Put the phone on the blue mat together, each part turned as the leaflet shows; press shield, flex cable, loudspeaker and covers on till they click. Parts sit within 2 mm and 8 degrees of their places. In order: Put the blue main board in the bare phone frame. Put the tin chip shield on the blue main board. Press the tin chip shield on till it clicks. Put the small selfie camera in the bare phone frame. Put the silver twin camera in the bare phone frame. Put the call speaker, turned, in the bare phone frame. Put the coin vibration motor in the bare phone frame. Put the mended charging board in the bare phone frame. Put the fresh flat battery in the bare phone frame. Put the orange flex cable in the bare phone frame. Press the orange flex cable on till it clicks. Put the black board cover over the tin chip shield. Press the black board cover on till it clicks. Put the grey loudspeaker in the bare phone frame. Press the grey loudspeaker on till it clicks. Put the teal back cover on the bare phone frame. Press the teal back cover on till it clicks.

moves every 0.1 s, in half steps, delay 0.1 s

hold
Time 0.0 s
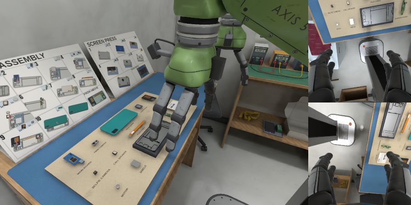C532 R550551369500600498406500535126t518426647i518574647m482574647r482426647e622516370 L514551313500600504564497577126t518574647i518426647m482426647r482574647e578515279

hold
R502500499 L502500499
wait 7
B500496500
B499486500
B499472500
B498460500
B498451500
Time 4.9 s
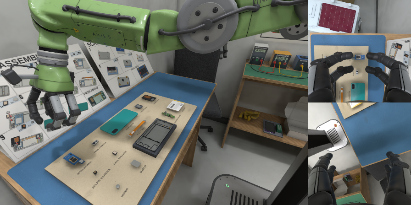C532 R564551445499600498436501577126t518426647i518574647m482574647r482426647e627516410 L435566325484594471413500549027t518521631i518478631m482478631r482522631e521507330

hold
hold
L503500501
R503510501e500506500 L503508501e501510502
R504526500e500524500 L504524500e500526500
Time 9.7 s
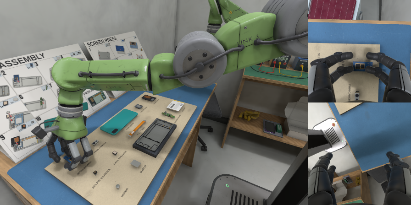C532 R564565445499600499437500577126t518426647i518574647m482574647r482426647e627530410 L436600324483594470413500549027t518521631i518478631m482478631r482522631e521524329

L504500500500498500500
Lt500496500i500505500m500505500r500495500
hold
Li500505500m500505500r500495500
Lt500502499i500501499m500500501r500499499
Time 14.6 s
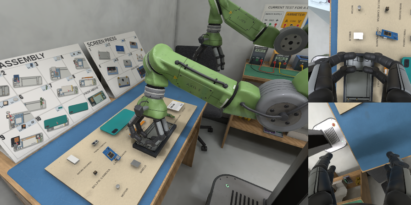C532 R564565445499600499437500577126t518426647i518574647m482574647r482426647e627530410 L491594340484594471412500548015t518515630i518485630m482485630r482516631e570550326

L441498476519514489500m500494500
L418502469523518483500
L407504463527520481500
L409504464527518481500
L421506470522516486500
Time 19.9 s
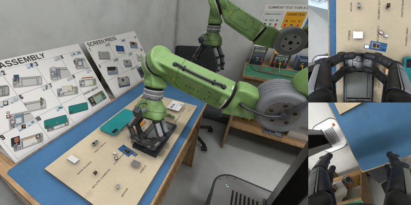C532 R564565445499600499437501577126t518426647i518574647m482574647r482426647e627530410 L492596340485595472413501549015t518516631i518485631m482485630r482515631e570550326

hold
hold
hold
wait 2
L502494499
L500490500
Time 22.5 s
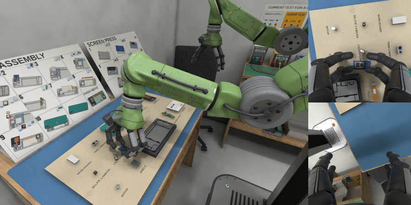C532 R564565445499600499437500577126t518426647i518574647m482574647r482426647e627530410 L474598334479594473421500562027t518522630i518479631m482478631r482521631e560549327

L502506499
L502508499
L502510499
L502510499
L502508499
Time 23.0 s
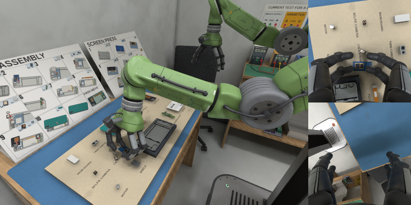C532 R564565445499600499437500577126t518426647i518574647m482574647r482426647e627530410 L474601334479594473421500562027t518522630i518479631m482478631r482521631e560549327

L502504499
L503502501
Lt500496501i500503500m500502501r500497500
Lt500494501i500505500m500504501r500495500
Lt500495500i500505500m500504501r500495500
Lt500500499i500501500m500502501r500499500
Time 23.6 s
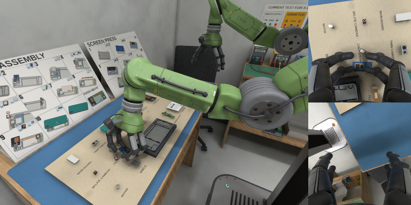C532 R564565445499600499437500577126t518426647i518574647m482574647r482426647e627530410 L474601334479594473421500562021t518518631i518481631m482480630r482519631e560549327

Lt500500499i500503498m500503499r500497498
Lt500498499i500505498m500505498r500495498
Li500505498r500495498
Lt500498499
Lr500495498
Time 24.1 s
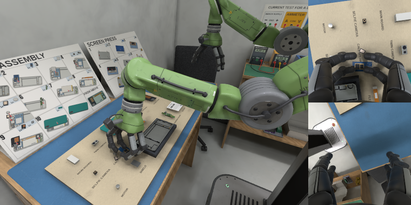C532 R564565445499600499437500577126t518426647i518574647m482574647r482426647e627530410 L474602334479594473421500562012t518515630i518487629m482483630r482517630e560549327

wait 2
L502496499t500501502i500497502m500502501r500498500
L502490499m500503501
L502476499r500498500
L504464500
L520464506501496502500m500503499
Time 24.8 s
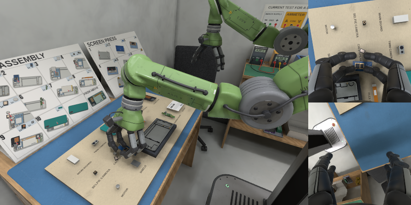C532 R564565445499600499437501577126t518426647i518574647m482574647r482426647e627530410 L474598334479594473421500562014t518515631i518485630m482483632r482517631e560549327

L536472512501490502500r500497499
L557484520500484500500m500504498
L571494525499482498500
L564504521499484498500r500496499
L547510516500488500500r500496498
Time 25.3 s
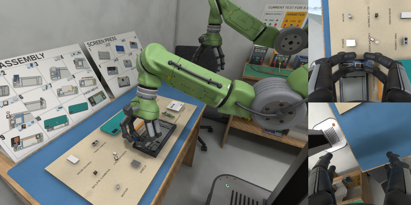C532 R564565445499600499437501577126t518426647i518574647m482574647r482426647e627530410 L487594339482594471415499553014t518515631i518485630m482483632r482517632e567549327

L526510510500492500500m500504498r500495498
L512510503m500504497
Lm500505497
Lr500495497
Lm500505497r500494497
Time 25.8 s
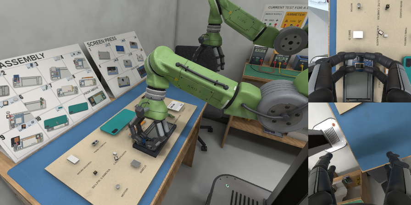C532 R564565445499600499437501577126t518426647i518574647m482574647r482426647e627530410 L492596341483594470413499548014t518515631i518485630m482483631r482517632e571551326

hold
Lr500494497
Lm500506497
Lr500493496
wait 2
L503500501496500502500m500507496
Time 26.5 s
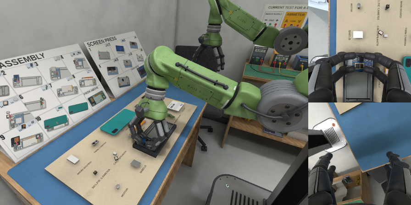C532 R564565445499600499437500577126t518426647i518574647m482574647r482426647e627530410 L492596340483594470412499548014t518515631i518485630m482483631r482517631e571550326

L503500503493502503500r500493496
L502502504491502504500m500508496r500492496
L503504503494500505500
L503504501495500504500
Lr500492495
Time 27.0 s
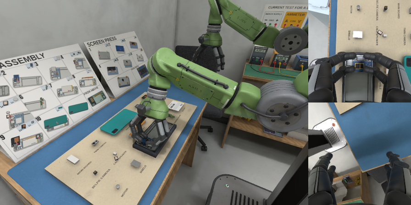C532 R564565445499600499437500577126t518426647i518574647m482574647r482426647e627530410 L492597341480591465413499549014t518515631i518485630m482483631r482517631e572551327

Lm500509496
L502500499r500491495
hold
hold
Lm500510495
Lr500490495
hold
Lm500511495
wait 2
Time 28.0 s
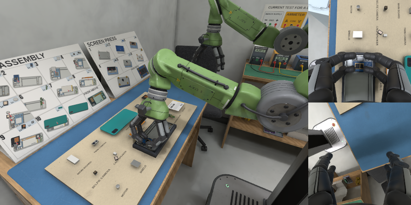C532 R564565445499600499437500577126t518426647i518574647m482574647r482426647e627530410 L492597341479591464413499549014t518515631i518485630m482483631r482517631e572551327

L502496499500498500500m500511494r500489495
L502496499498494501500m500512494
hold
L502502499
Lm500512493
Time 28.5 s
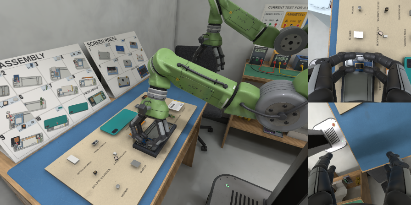C532 R564565445499600499437500577126t518426647i518574647m482574647r482426647e627530410 L492597341480591463412500547014t518515631i518485630m482483631r482517631e572551327

Lr500488495
Lr500488494
Lm500513493
Lr500487494
hold
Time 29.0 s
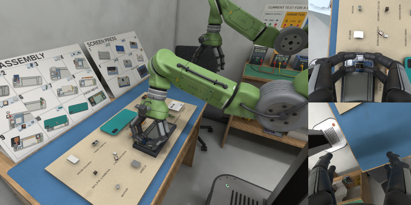C532 R564565445499600499437500577126t518426647i518574647m482574647r482426647e627530410 L492597341480591463412500547014t518515631i518485630m482483631r482517631e572551327

Lt500503500i500497500m500510493r500490494
Lt500508500i500492500m500505494r500495494
Lm500504494r500497494
Lm500503495r500498495
Lm500502496r500499497
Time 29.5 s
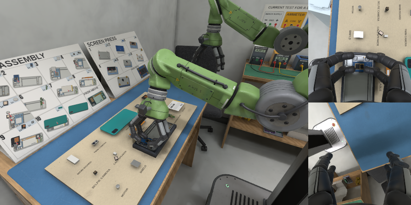C532 R564565445499600499437500577126t518426647i518574647m482574647r482426647e627530410 L492597341480591463412500547027t518522631i518479631m482483629r482517629e572551327

Li500499500m500497501r500503501
Lm500493504r500506504
Lm500493505r500506504
Lm500495503r500505503
hold
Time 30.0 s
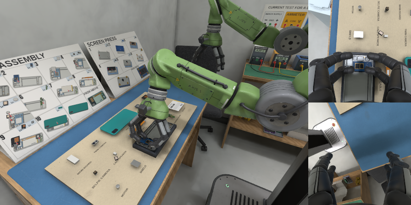C532 R564565445499600499437500577126t518426647i518574647m482574647r482426647e627530410 L492597341480591463412500547030t518523631i518477631m482480629r482521629e572551327

hold
hold
L502494499
L502488499
L501482497
L499480492502500499500t500499500r500499500
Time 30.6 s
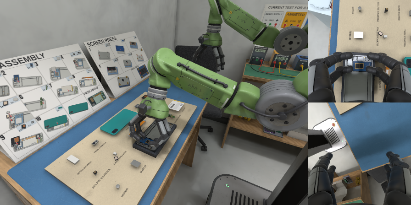C532 R564565445499600499437500577126t518426647i518574647m482574647r482426647e627530410 L492596341480591463412500547030t518523631i518477631m482477631r482523631e572551327

L487484471506500495500
L477494449514502492500
L468502429519502489500
L463504418521502488500
L469510431520502491500
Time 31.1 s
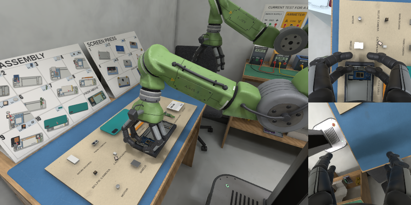C532 R564565445499600498437501577126t518426647i518574647m482574647r482426647e627531410 L488594332485595472412500548030t518522631i518477631m482477631r482522631e569549324

L481516454513502494500
L492514477505500498500
L499508492
hold
L503500501
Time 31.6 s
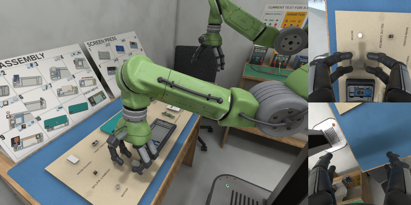C532 R564565445499600499437500577126t518426647i518574647m482574647r482426647e627530410 L482597321490598482412500548030t518522631i518477631m482477631r482522631e564549321

hold
hold
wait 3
L503500501
L502504499
L502506499
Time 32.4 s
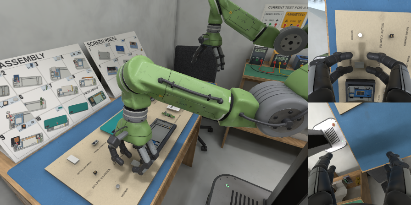C532 R564565445499600499437500577126t518426647i518574647m482574647r482426647e627530410 L483598321490598482412500548030t518522631i518477631m482477631r482522631e564549321

L502508499
L502510499
L502510499500502500500
L502508499
hold
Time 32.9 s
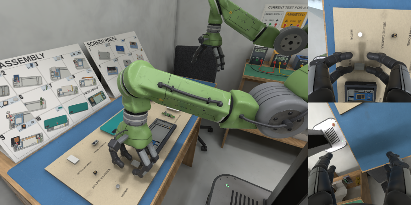C532 R564565445499600499437500577126t518426647i518574647m482574647r482426647e627530410 L483600321490598482413500549030t518522631i518477631m482477631r482522631e564550321

L502500499
hold
Lt500495500i500505500m500505500r500495500
hold
Li500505500m500505500r500495500
Lt500501499i500501499m500501499r500499499
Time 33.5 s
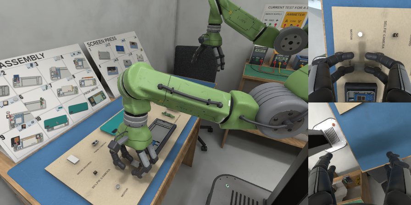C532 R564565445499600499437500577126t518426647i518574647m482574647r482426647e627530410 L483601321490598482413500549021t518518631i518481631m482481631r482518631e565550321

Lt500499499i500504498m500504498r500496498
Lt500499499
hold
hold
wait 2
L503494501
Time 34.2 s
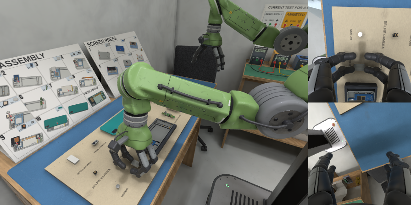C532 R564565445499600499437500577126t518426647i518574647m482574647r482426647e627530410 L483601321490598482413500549016t518517630i518485629m482482630r482518630e565550321

L503488501
L503478501
L504470505
L512470521
L522480543
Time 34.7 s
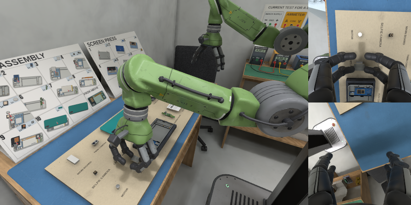C532 R564565445499600499437500577126t518426647i518574647m482574647r482426647e627530410 L483596322490598482413500549016t518517630i518485629m482482630r482518630e564549321

L531490565
L539500577
L534508566
L524514544
L512514523
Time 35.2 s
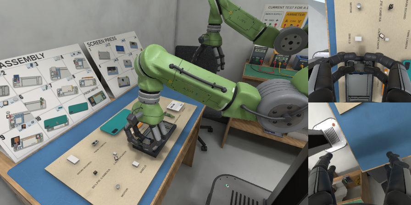C532 R564565445499600499437500577126t518426647i518574647m482574647r482426647e627530410 L491596338490598481413500549016t518517630i518485629m482482630r482518630e568549324

L503510507
hold
hold
hold
hold
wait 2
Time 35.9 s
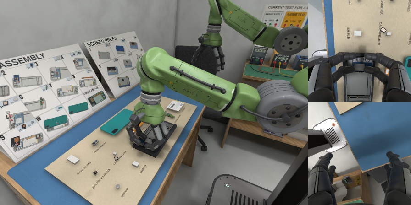C532 R564565445499600499437500577126t518426647i518574647m482574647r482426647e627530410 L492597340490598482413500549016t518517630i518485629m482482630r482518630e569550325

hold
L503500501
L503502501
L503502503
L503502503
L503502501
L502502499
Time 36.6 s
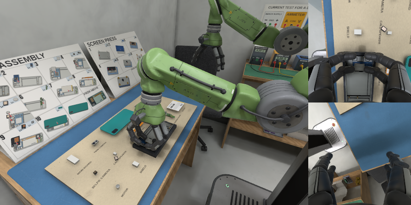C532 R564565445499600499437500577126t518426647i518574647m482574647r482426647e627530410 L492598341490598482413500549016t518517630i518485629m482482630r482518630e569550325

hold
L502500499500498500500
hold
hold
hold
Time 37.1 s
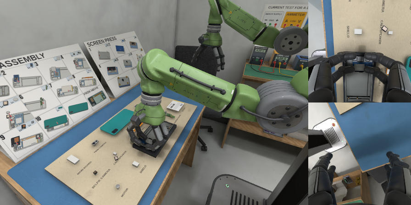C532 R564565445499600499437500577126t518426647i518574647m482574647r482426647e627530410 L492599341490598482412500548016t518517630i518485629m482482630r482518630e569550325

hold
hold
Li500499501m500503499
Lt500503500i500496501m500500499r500500499
Lt500506501i500492502m500496500r500505500
Lt500507501i500492501m500494500r500506500
Lt500504501i500494501r500506501
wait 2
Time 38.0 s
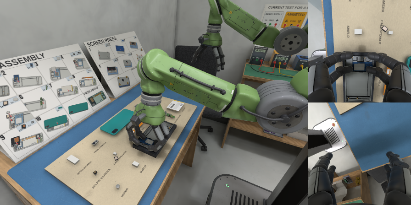C532 R564565445499600499437500577126t518426647i518574647m482574647r482426647e627530410 L492599341490598482412500548031t518524631i518477631m482476630r482523631e569550325

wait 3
L500496500
L500492500
hold
Lt500495500i500503500m500502500r500497500
L503498497t500493500i500505500m500505500r500495500
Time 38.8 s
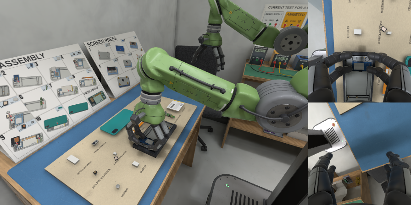C532 R564565445499600499437500577126t518426647i518574647m482574647r482426647e627530410 L492598341490598482412500548032t518524631i518476631m482476630r482524631e569550325

Li500505500r500495500
L500498496i500505500m500505501r500495500
Li500505500m500505500r500495500
Lt500499500i500505500m500505500r500495500
Lt500498500m500504500
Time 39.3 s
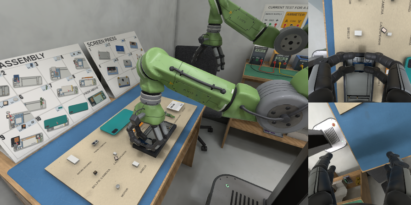C532 R564565445499600499437500577126t518426647i518574647m482574647r482426647e627530410 L492598340490598482412500548018t518517631i518484631m482483631r482517631e569550325

Lt500499498i500504498m500503498r500496498
Lt500492495i500513493m500513493r500486493
Lt500500499i500502499m500502499r500498499
Lt500495498i500508496m500509496r500492496
L502502499t500502503i500493504m500494504r500507504
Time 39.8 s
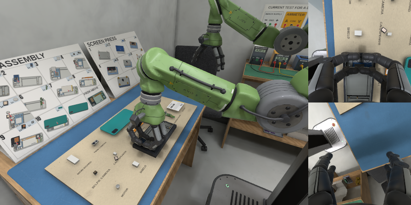C532 R564565445499600499437500577126t518426647i518574647m482574647r482426647e627530410 L492598340490598482412500548005t518513628i518492627m482491627r482508627e569550325

L501504497r500506503
L501506497
L502506499
L502510499
L501516497r500502501
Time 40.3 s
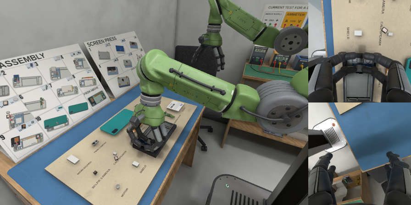C532 R564565445499600499437500577126t518426647i518574647m482574647r482426647e627530410 L492599340490598482412500548011t518514631i518486631m482487630r482513630e569550325

L501522497
L501526497
L503526497m500499503r500503503
L503526497m500499504r500504504
hold
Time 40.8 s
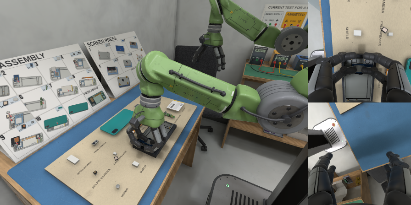C532 R565565445499600499437500577126t518426647i518574647m482574647r482426647e627531410 L491600340490598483412499548012t518514631i518486631m482486628r482512628e568551325

L503524497m500499505r500505505
L503516497
L505506498m500499506r500506506
L504498498
L503492501m500497505r500506505
L503492501
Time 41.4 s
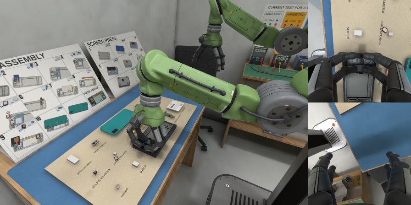C532 R564565445499600499437500577126t518426647i518574647m482574647r482426647e627531410 L492599340491598483412500548012t518514631i518486631m482488631r482513631e569550325

L504494498m500496502
L504496498m500497500r500502500
Lm500499498r500497497
Lm500501497
Lm500502497r500497497
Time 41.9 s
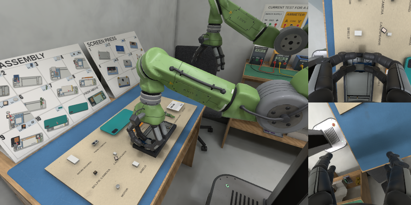C532 R564565445499600499437500577126t518426647i518574647m482574647r482426647e627530410 L492598340490598482412500548012t518514631i518486631m482484633r482518633e569550325

hold
Lr500499499
L502498499
hold
L502498499
L502494499
L502488499
L501484497500498500500
